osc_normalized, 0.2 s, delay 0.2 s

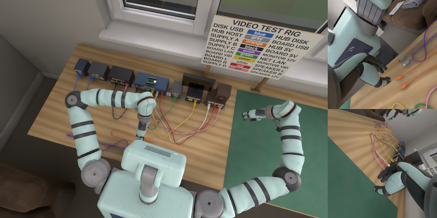R 597 -384 863, 6 0 -100, -1 100 0, 20, tips 13 23 104, 20 56 105, 6 56 106. L 362 119 904, 0 0 -100, 100 8 0, 20, tips 12 -23 104, 20 -56 105, 5 -56 105. Base. Camera 172 -54 1792, 36 11 -93, 27 -96 -1

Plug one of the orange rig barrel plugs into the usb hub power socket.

[0.000, 0.000, 0.000, 0.000, 0.000, 0.000, 0.50, 0.000, 0.000, 0.000, 0.000, 0.000, 0.000, 0.000, 0.000, 0.000, -0.001, -0.026, -0.176, 0.015, -0.001, 0.000, 0.51, 0.000, 0.000, 0.000, 0.000, 0.000, 0.000, 0.000, 0.000, 0.000, 0.000, 0.000, 0.000]
